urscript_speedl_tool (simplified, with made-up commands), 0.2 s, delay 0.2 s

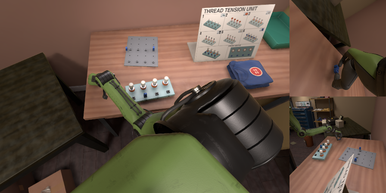R -267 674 450, 9 88 47, -98 -1 19, 14, tips 17 26 106, 17 66 108, 6 45 66, -10 42 58. Base. Head -40 62. Camera 680, 0 88 47, 100 0 0

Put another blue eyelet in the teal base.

speedl(in_tool([0.002, -0.001, 0.002, 0.17, 0.42, 0.48]), a=5)
rq_move(230)
set_thumb([0.001, 0.004, 0.008])
set_index([-0.003, -0.004, 0.007])
set_middle([0.000, -0.001, 0.036])
set_ring([0.000, -0.005, 0.034])
set_base([0.000, 0.000, 0.00])
set_head([0.00, 0.00])
